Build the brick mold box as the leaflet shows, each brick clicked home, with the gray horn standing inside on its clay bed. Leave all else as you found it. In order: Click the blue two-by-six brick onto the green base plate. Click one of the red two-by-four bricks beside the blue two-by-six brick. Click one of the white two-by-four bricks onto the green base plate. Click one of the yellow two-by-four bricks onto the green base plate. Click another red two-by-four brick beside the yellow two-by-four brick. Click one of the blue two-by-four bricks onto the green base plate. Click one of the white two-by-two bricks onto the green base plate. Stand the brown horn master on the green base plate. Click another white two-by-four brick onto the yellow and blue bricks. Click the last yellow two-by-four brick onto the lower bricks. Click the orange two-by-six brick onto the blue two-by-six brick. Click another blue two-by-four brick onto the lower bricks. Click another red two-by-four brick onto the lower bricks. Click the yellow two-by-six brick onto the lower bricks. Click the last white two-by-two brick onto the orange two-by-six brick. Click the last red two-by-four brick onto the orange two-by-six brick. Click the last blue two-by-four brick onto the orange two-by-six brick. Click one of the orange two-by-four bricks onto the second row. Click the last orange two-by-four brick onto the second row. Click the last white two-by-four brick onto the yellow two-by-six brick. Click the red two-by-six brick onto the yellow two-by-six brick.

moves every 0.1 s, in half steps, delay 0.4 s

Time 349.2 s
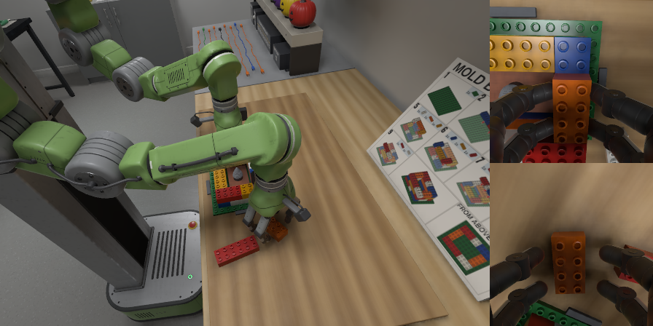C546 R504629326500600500425500434048t518469646i518533646m482532646r482469646e428579330 L480622380500600500484500599025t519520644i518479645m482480645r482520645e416581416

R498496500t500533482i500454472m500454471r500546471 L499464502t500509501i500490500m500490500r500511500
R498480500i500456473m500455472e502500500 L498466515i500491501m500491501r500510501e498470507
R497462503i500457474m500456473 L498478535i500495501r500506501
R492448508500492500500r500544473 L502488567t500502501m500498501
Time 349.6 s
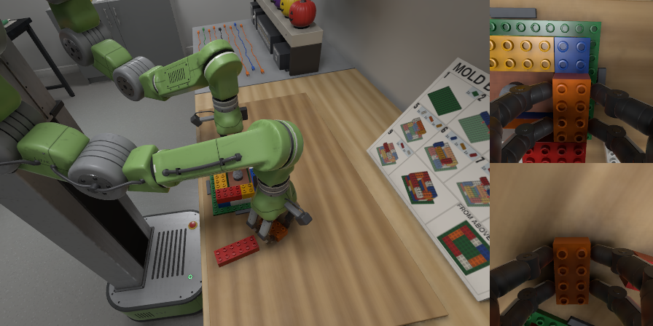C546 R505632326500600500425500434031t518478646i518524646m482524647r482477647e428580330 L480622380499600500484499599030t519523645i518477646m482477646r482523646e416580416

R483442516500480500500 L504498598
R473442531500460500500 L503502621
R462446545498442500500 L504508633
R452458555498428500500 L505512637
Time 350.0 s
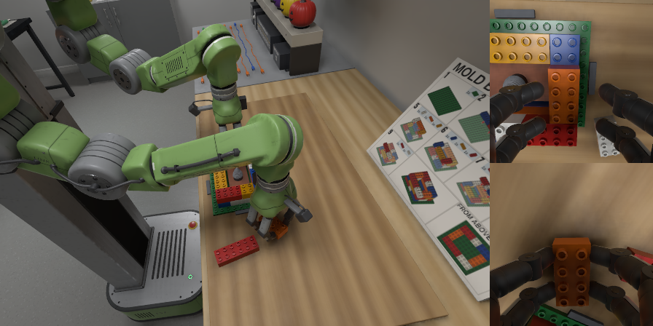C546 R505628326500600500425500434025t518481645i518521645m482521645r482480645e428579330 L481615383499600500484500599048t519531646i518467646m482467646r482533646e416575417

R448470558500422502500 L505516635501500498500
R450486556500426502500 L505518627
R454496548500434502500e468500506 L505518612
R465500540500446502500e476506504 L506516589
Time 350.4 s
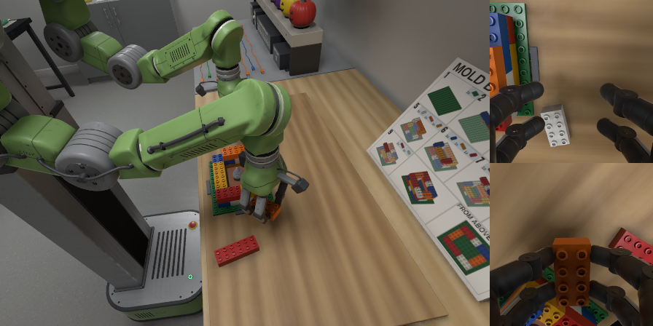C546 R501618331501600500440501420025t518481645i518521645m482521645r482480645e424573332 L482615403499600500484500599049t519533646i518467647m482467647r482533646e411575425

R474500529500460502500 L504518565
R482504517500474502500 L502516541
R488508509500486502500 L499516521
R495506503 L498508509
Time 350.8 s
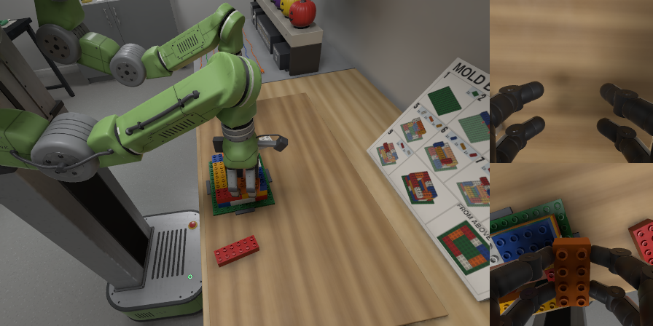C546 R489612344501600500495500400025t518481645i518521645m482521645r482480645e415571334 L483619434500600499484501599049t519533646i518467647m482467647r482533646e409577431

L499502502
hold
R498500500
hold
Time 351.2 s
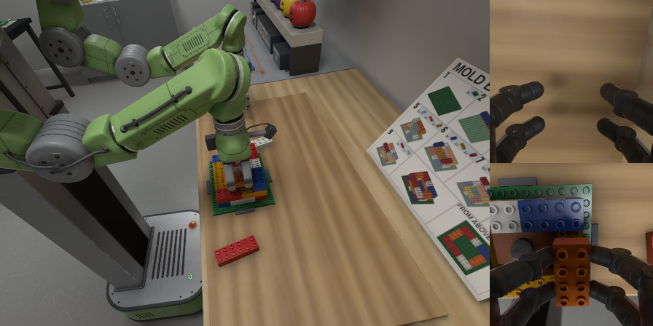C546 R485613348500600500517500401025t518481645i518521645m482521645r482480645e412571334 L484622444500600500484500599049t519533646i518467647m482467647r482533646e410578433

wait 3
R500506500500498498500
R502512501
R502518501500498500500
R500520500
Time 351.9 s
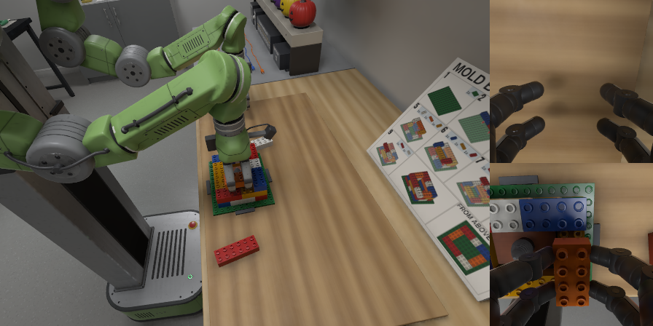C546 R485614348499600500517500401025t518481645i518521645m482521645r482480645e413571334 L484623444500600500484500599049t519533646i518467647m482467647r482533646e410578433

R498520500
R500518500
R500514500
R498510499
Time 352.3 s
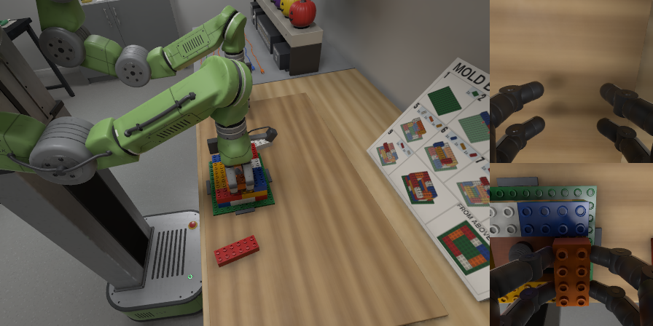C546 R486616349500600500518500402025t518481645i518521645m482521645r482480645e413572334 L484623444500600500484500599049t519533646i518467647m482467647r482533646e410578433

R496516499
R496522499
R496530499
R496538499
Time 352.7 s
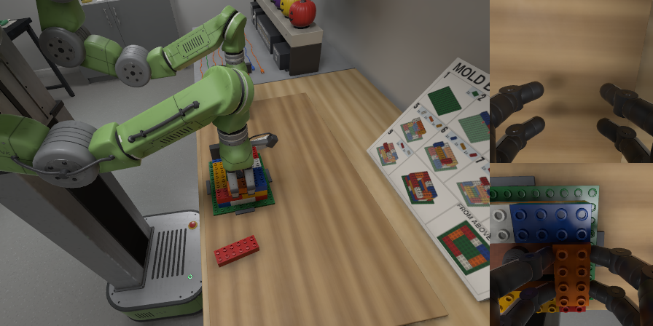C546 R486620349500600500518500402025t518481645i518521645m482521645r482480645e413575334 L484623444500600500484500599049t519533646i518467647m482467647r482533646e410578433

R496534499
hold
hold
R498518499t500523489i500465483m500464482r500534483
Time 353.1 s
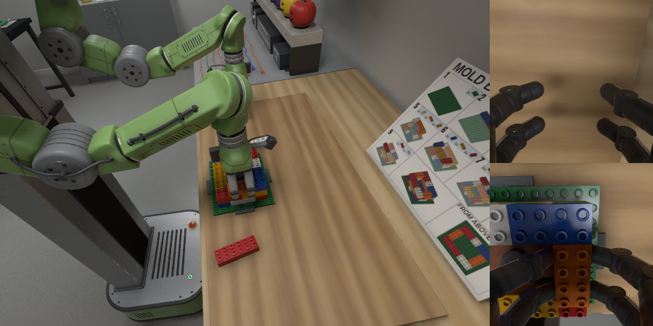C546 R486622349501600500518500402024t518481644i518522645m482521645r482481645e412576334 L484623444500600500484500599049t519533646i518467647m482467647r482533646e410578433

R498506499t500508497i500487496m500486496r500513496
R500504498t500499500i500500501m500500501r500501500
R500502498t500499500i500501500m500501500r500499500
R498498499t500499500i500501500m500501500r500499500
R498488500t500499500i500502500m500501500r500499500
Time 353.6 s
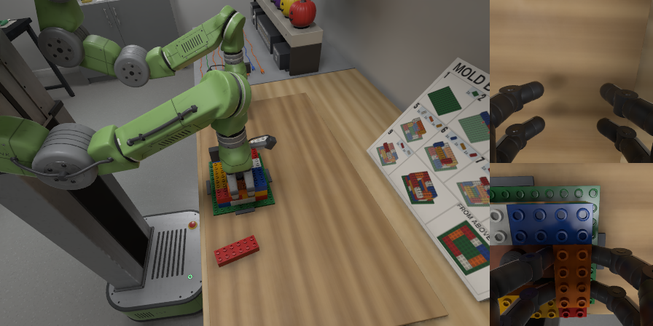C546 R486622349501600500518499402024t518481644i518522645m482521645r482481644e412576334 L483623444500600500484500599049t519533646i518467647m482467647r482533646e410579433

R498474500t500494500i500505500m500505500r500494500
R499464502500502500500t500485501i500513500m500513500r500486500
R499470513500510500500t500481502i500517501m500518501r500481501
R505478528500520500500t500480502i500519501m500520501r500480501
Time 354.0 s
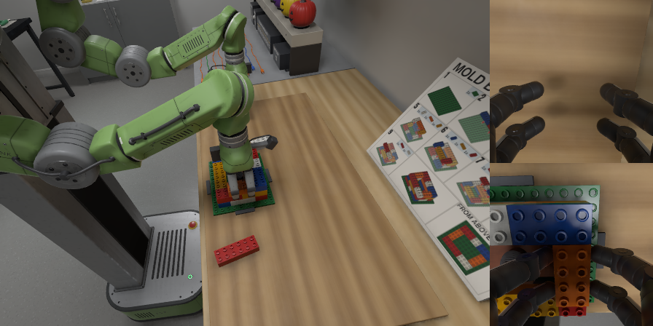C546 R486622349500600500518500402030t518478645i518524646m482523646r482478645e413575334 L484623444500600500484500599049t519533646i518467647m482467647r482533646e410579433

R512488557500540500500t500486501i500515501m500515501r500485501
R519496586500560500500t500492500i500509500m500509500r500491500
R524500605500574500500
R525500615502580500500r500498500e555504546
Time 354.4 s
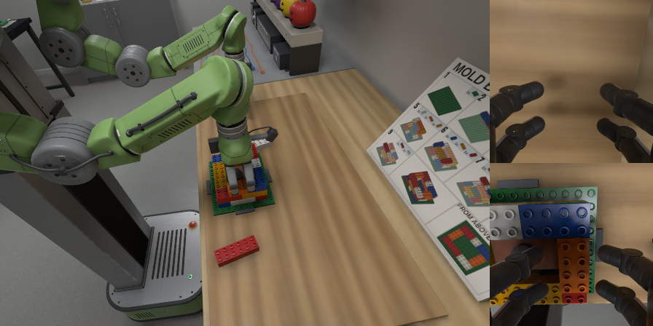C546 R486616350500600500515500401053t518465646i518534646m482534646r482467646e413572335 L484623444500600500484500599049t519533646i518467647m482467647r482533646e410578433

R526498619501584498500e552496551 Le496478499
R523498618501584498500
R523496610501578498500
R520500598501570498500
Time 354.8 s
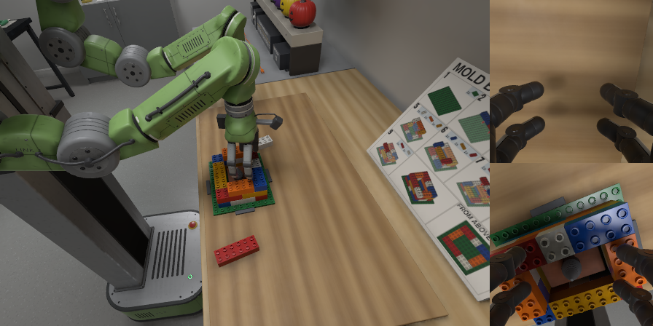C546 R491615366499600499476499403081t518452647i518548647m482548647r482452647e422574340 L484623444500600500484500599049t519533646i518467647m482467647r482533646e410578433

R517500578503556497500
R512510555503540497500
R506542533504526499500
R502568516502514500500
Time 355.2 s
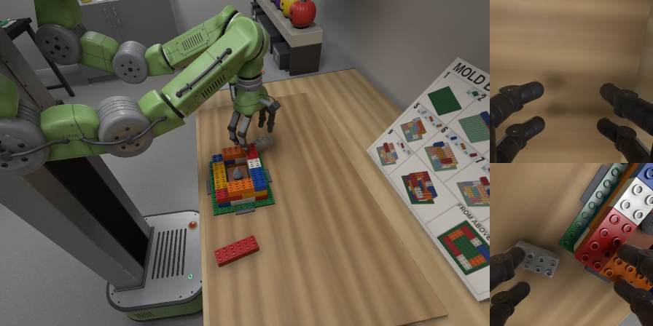C546 R496615391499600499425499434082t518451647i518549647m482549647r482451647e434573352 L484623444500600500484500599049t519533646i518467647m482467647r482533646e409576433

R499554504
hold
hold
R497500497501500498500
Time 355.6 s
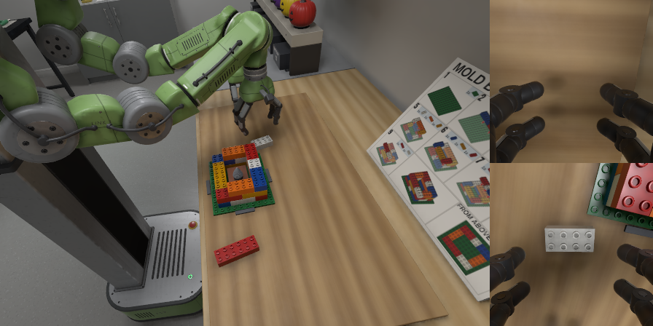C546 R499616404500600499409499459082t518451647i518549647m482549647r482451647e439575360 L484623444500600500484500599049t519533646i518467647m482467647r482533646e409576433

R500500498
hold
R500502498t500503500i500497500m500498500r500503500 L500496498
R498524499t500509500i500492500m500492500r500508500 L501476496
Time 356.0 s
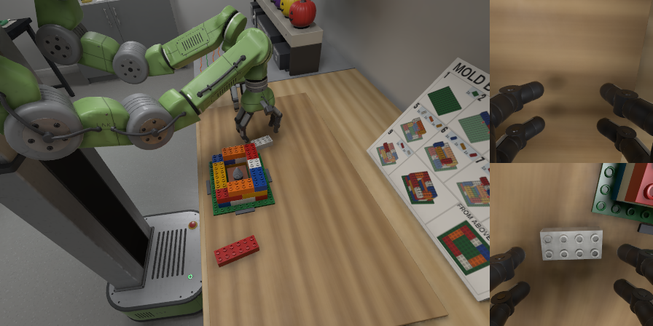C546 R499625405500600500407499463082t518451647i518549647m482549647r482451647e439578360 L484623444500600500484500599049t519533646i518467647m482467647r482533646e409576433

R498542499t500512500i500488500m500489500r500512500 L502454491
R497534497i500488500m500488500r500512500 L502446485
Rt500510500i500488500m500488500r500512500 L504448483
Rt500499500i500500499m500488500r500512500 L505460488
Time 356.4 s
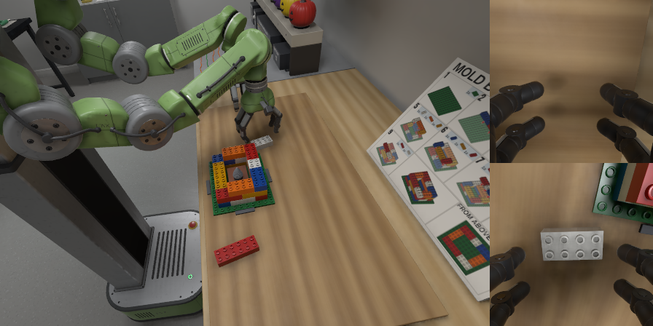C546 R499626405500600500407500463081t518452647i518549647m482549647r482451647e438578360 L484623444500600500483500599049t519533646i518467647m482467647r482533646e409576433

R498500499i500501500m500488500r500512500 L502474493
Rm500487500r500512500
Rm500487500r500512500
Rt500507499i500490499m500491498r500508498
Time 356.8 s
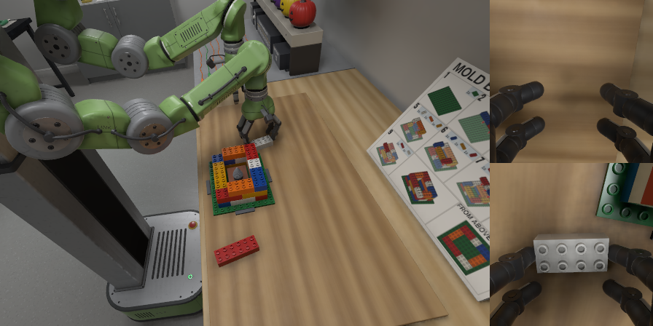C546 R499632405500600500407500463061t518462647i518539647m482538647r482463647e438580359 L485614442500600500484500599049t519533646i518467647m482467647r482533646e411571433

Rt500523494i500468492m500475488r500525488
Rt500537488i500451481m500462476r500538476
Rt500539485i500447476m500463475r500538475
Rt500540485i500446475m500472482r500528482
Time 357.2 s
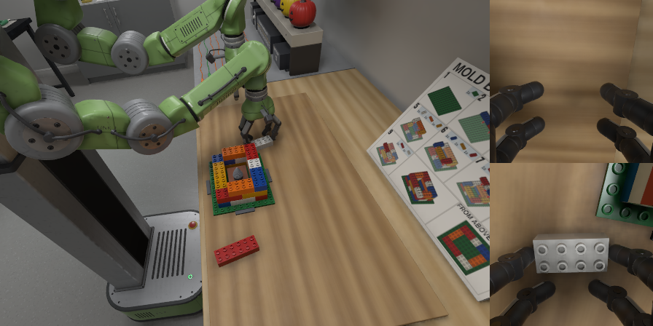C546 R499632405500600500407500463063t518461647i518540647m482522647r482478647e438580359 L486610441500600500484500599049t519533646i518467647m482467647r482533646e412569433

Rt500539485 L500498498
hold
R498494499
R498468499
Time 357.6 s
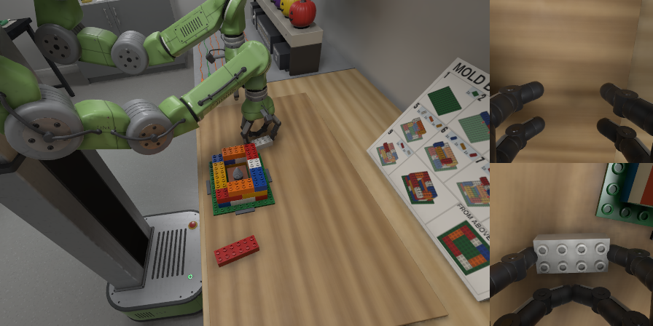C546 R499632405500600500407500463056t518465646i518537646m482505639r482495639e438580359 L486610441500600500484500599049t519533646i518467647m482467647r482533646e412569433

R500438498
R500422500
R497424497
R490440486500492502500
R482460469499478502500
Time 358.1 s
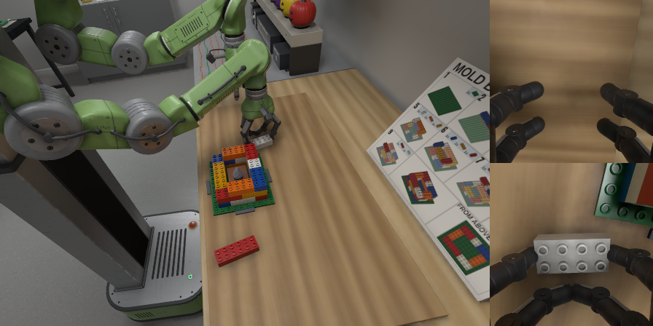C546 R499630405500600500407500463056t518465646i518537646m482505640r482495640e438580359 L486610441500600500484500599049t519533646i518467647m482467647r482533646e412569433

R469480440498458500500
R454494415500442500500
R441500393500428500500
R434500384498420500500
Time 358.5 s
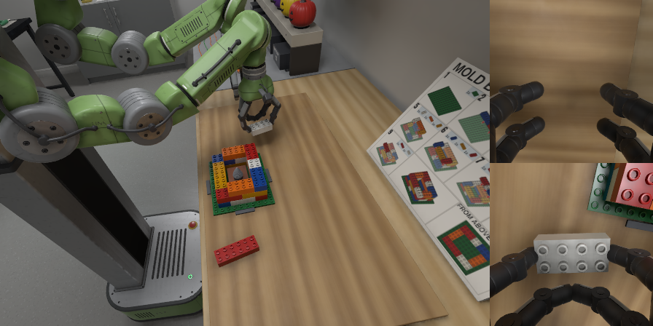C546 R499615404500600501408501461056t518465646i518537646m482505640r482495640e439574360 L486610441500600500484500599049t519533646i518467647m482467647r482533646e412569433

R433500381496416501500
R436500382497416503500
R440502391499422502500
R447502402498430500500e427496463
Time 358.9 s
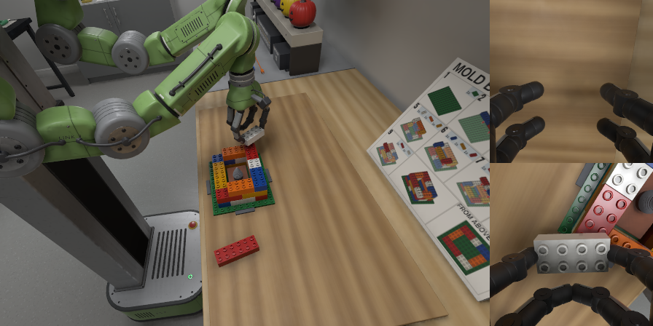C546 R492612391501600501425501434056t518465646i518537646m482505640r482495640e427574348 L486610441500600500484500599049t519533646i518467647m482467647r482533646e412569433

R456502420496444501500e443502477
R467502440496458501500e459498485
R479504464499474502500e476494494
R487508481499486502500e487498497
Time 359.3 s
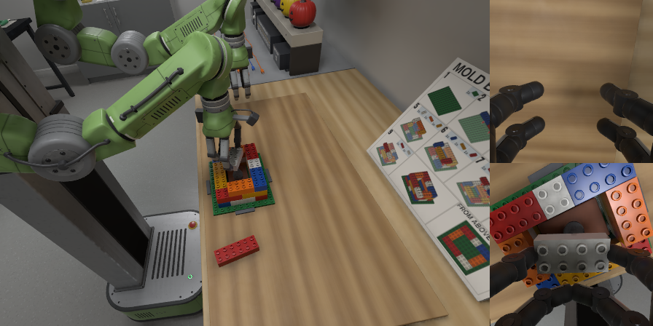C546 R478612366501600501475501403056t518465646i518537646m482505640r482495640e408571335 L486609441500600500484500599049t519533646i518467647m482467647r482533646e412569433

R494506491498494500500e494500500
R497502497e498500500
Re500500500
hold
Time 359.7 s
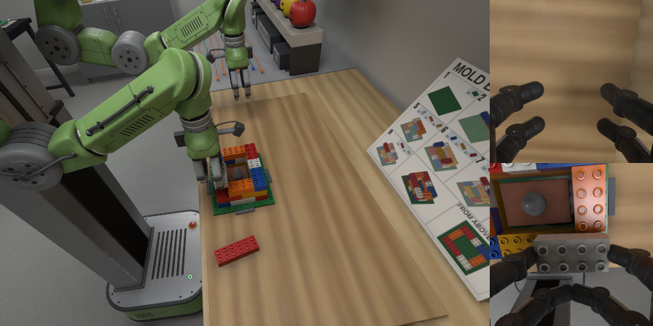C546 R470613351500600501514501401056t518465646i518537646m482505640r482495640e398571331 L486610441500600500484500599049t519533646i518467647m482467647r482533646e412569433

R498500500
R496506501
R496514501498500500500
R496518501
R498518500
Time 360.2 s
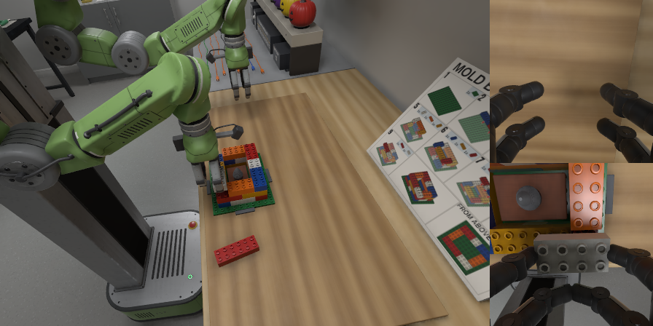C546 R469613350500600500516500401056t518465646i518537646m482505640r482495640e397572331 L486610441500600500484500599049t519533646i518467647m482467647r482533646e412569433

R500518498
R500516498
hold
hold
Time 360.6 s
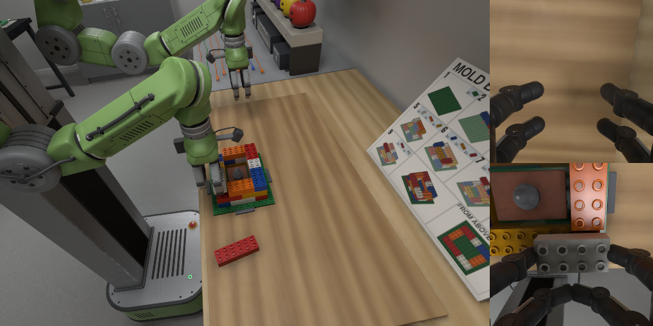C546 R469616350500600499516499401056t518465646i518537646m482505640r482495640e397573331 L486610441500600500484500599049t519533646i518467647m482467647r482533646e412569433

hold
hold
R498502500
R498502500500498500500
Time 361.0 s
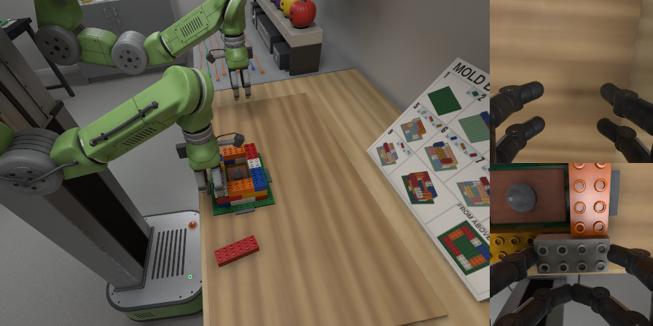C546 R469619350500600499516499401056t518465646i518537646m482505640r482495640e397575331 L486610441500600500484500599049t519533646i518467647m482467647r482533646e412569433

R498504500
R498508500
R498516500
R496524499
R496530499
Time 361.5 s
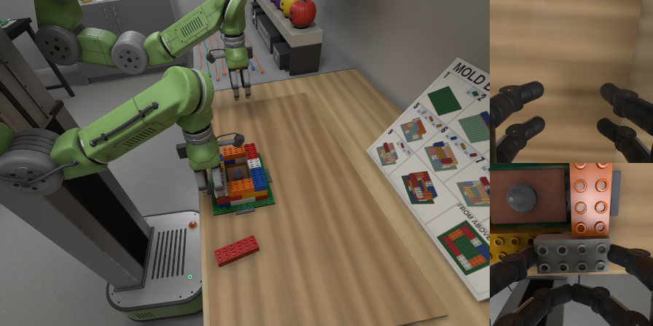C546 R469619350500600499517499401056t518465646i518537646m482505640r482495640e397575331 L486610441500600500484500599049t519533646i518467647m482467647r482533646e412569433

R493536498500500502500
R495532497
hold
hold
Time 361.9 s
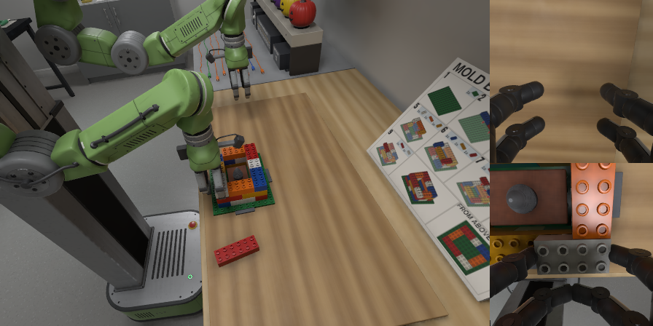C546 R469621350501600499517499401056t518466646i518538646m482505640r482495640e396576331 L485609441500600500484500599049t519533646i518467647m482467647r482533646e412569433

R497516497t500529491i500456486m500478487r500522487 L500500498
R500506498t500510498i500484498m500492496r500508496 L495500497
R500504498t500499500i500500501m500500501r500500501 L495500497
Rt500499500i500501500m500501500r500499500
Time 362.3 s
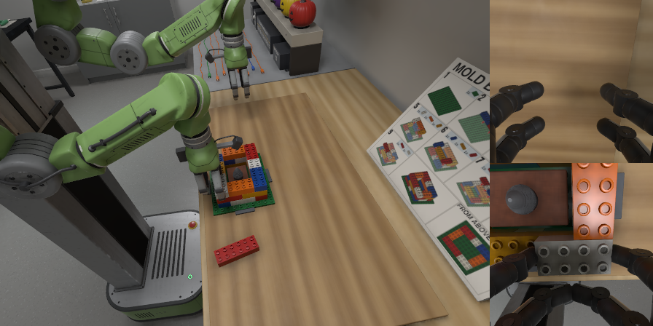C546 R469622350503600500517499401056t518467645i518539645m482505640r482495640e395577330 L485609441500600500484500599049t519533646i518467647m482467647r482533646e412569433

R498504499t500499500i500501500m500501499r500499499
Rt500499500i500501500m500501499r500499499
R498500499t500495500i500505500m500508501r500492501
Rt500487501i500511500m500523504r500477504
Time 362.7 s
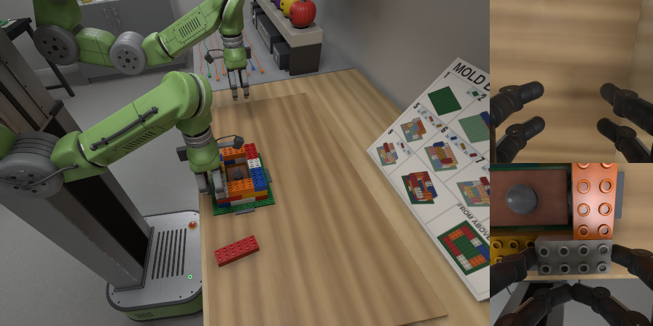C546 R469621350501600500517499401059t518465645i518540646m482506641r482494641e396576331 L485610441500600500483500599049t519533646i518467647m482467647r482533646e411569433

R500494498t500481501i500513500m500534505r500466505
R500486500t500489501i500508500m500530504r500470504
R498474500t500498500i500502500m500520502r500480502
R498468500500502500500t500505500i500497500
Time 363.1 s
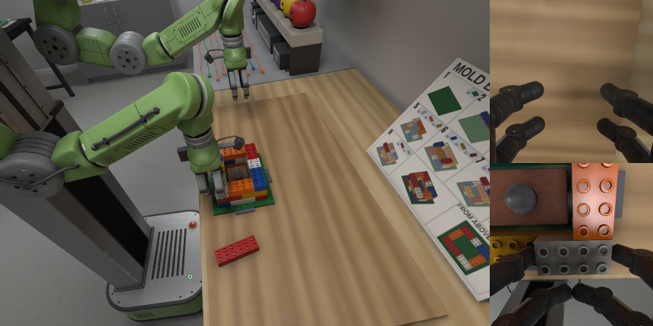C546 R469622350500600500517500401063t518463645i518542646m482509641r482492641e396576331 L485610441500600500484500599049t519533646i518467647m482467647r482533646e411569432

R501472496500510500500t500506500i500496500m500504500
R508480492500522500500i500495500r500498500
R519490485500546502500i500495500
R530496480500568500500m500501500
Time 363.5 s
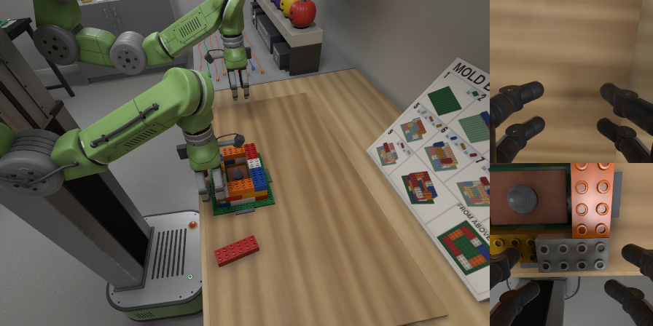C546 R469619350500600500517500401089t518448646i518553646m482542647r482459646e397575331 L485610441500600500484500599049t519533646i518467647m482467647r482533646e411569432

R535498475500582500500
R538498472500590500500e534504506
R538498470500594500500e534496504
R537498468500594498500e533496502
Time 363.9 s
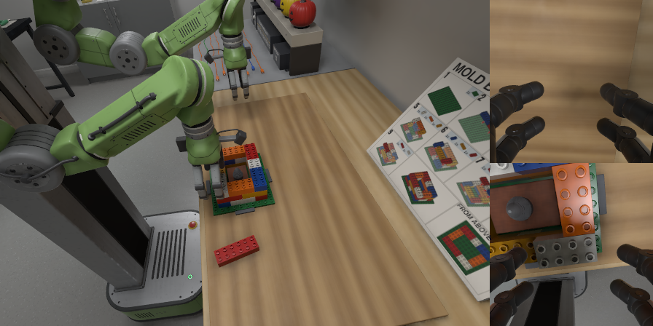C546 R471615348500600500499500400079t518453646i518548646m482545647r482455646e399573332 L485610441500600500484500599049t519533646i518467647m482467647r482533646e411569432

R537500466498594499500e533498500
R535500467498594499500e533498498
R523500461500594498500e520498497
R509502454500594498500e509504494
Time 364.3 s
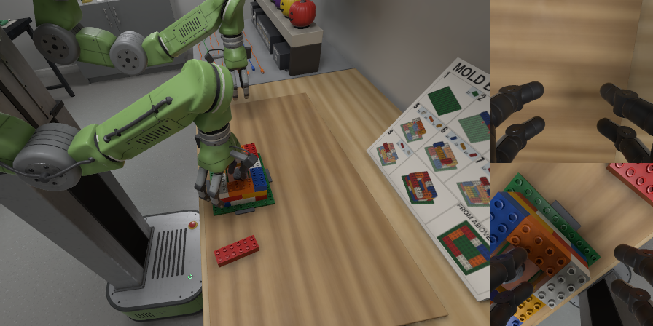C546 R478615344499600500446500416077t518454646i518546646m482546647r482455646e407574333 L485610441500600500484500599049t519533646i518467647m482467647r482533646e411569433

R501508452500594500500
R496516451500596500500e500514494
R496518450498594499500
R494520450498592500500
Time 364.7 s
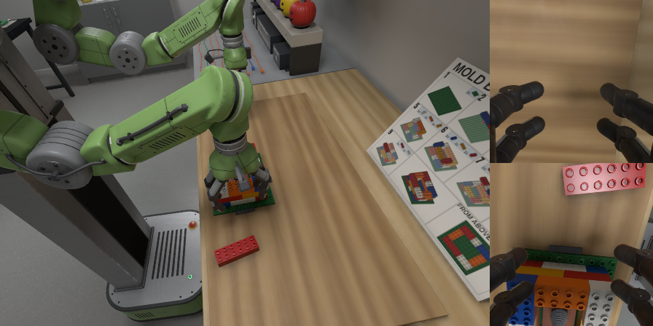C546 R487615335500600500402500478077t518454646i518546646m482546647r482455646e413573332 L485610441500600500484500599049t519533646i518467647m482467647r482533646e411569432

R495518454500586500500
R496518460500578500500
R498518467498562500500
R498518476498546500500
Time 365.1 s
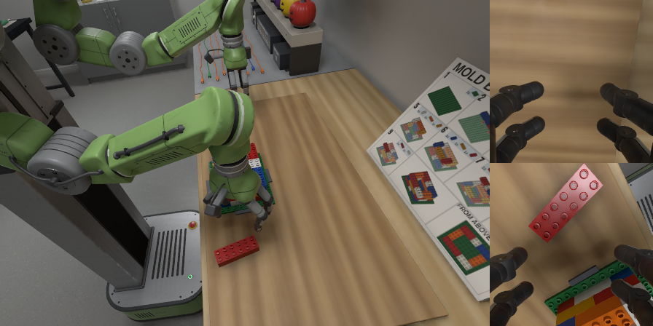C546 R487618325500600500411500546077t518454646i518546646m482546647r482455646e413576331 L485610441500600500484500599049t519533646i518467647m482467647r482533646e411569432

R496518484500528498500
R496518493500516498500
R497510497
hold
